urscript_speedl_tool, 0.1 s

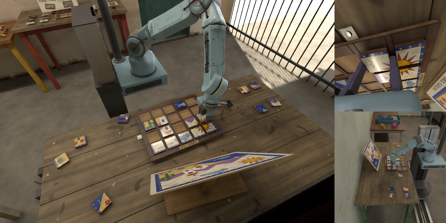R 157 621 493, -4 100 -7, 38 -5 -92, 51. Base. Camera 656, -3 75 66, 100 4 0

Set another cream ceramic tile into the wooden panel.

speedl(in_tool([-0.009, 0.011, 0.003, 0.00, 0.00, 0.00]), a=5)
rq_move(90)
set_base([0.000, 0.000, 0.00])
